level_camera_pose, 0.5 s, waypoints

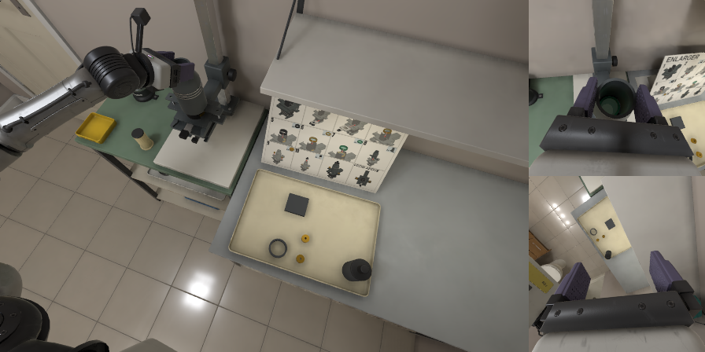R 144 107 308, -11 99 12, 61 -2 79, 94. L -213 451 503, 49 51 70, 82 0 -57, 57. Base. Head 24 66. Camera 818, 0 91 41, 100 0 0
R536527327489599512561498579094 L447613376549551570582500443057 B500500500 E500500

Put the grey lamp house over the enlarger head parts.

L447617376549551570582500443047
